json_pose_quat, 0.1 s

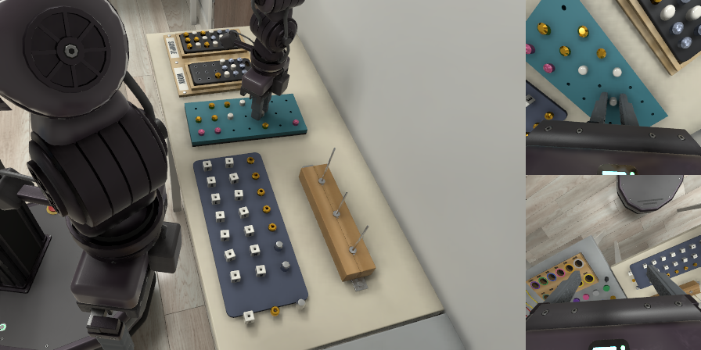R 405 -326 257, 0 0 -100, 0 100 0, 110. L 512 178 28, 0 0 -100, 44 90 0, 19. Base. Camera 496 -490 693, 4 60 -80, 99 8 12
{"right": {"position": [0.405, -0.326, 0.257], "rotation": [0.001, 0.000, -1.000, -0.001], "gripper": 0.110}, "left": {"position": [0.512, 0.178, 0.028], "rotation": [0.001, -0.226, -0.974, 0.000], "gripper": 0.019}, "base": [0.000, 0.000, 0.000]}

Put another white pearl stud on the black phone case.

{"right": {"position": [0.405, -0.326, 0.258]}, "left": {"position": [0.512, 0.179, 0.026], "rotation": [0.001, -0.225, -0.974, 0.001], "gripper": 0.000}}
